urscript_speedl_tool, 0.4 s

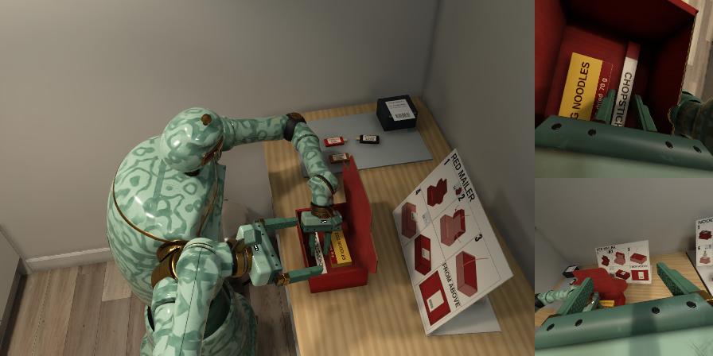R 7 779 577, 89 29 36, 35 8 -93, 110. L 57 1200 868, -10 89 -44, -98 -17 -13, 31. Base. Camera 1225, -6 71 70, 100 8 0

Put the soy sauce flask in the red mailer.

speedl(in_tool([0.000, 0.000, 0.000, 0.00, 0.00, 0.00]), a=5) # right
rq_move(0) # right
speedl(in_tool([0.012, 0.011, -0.159, 0.00, 0.00, 0.00]), a=5) # left
rq_move(183) # left
set_base([0.000, 0.000, 0.000])
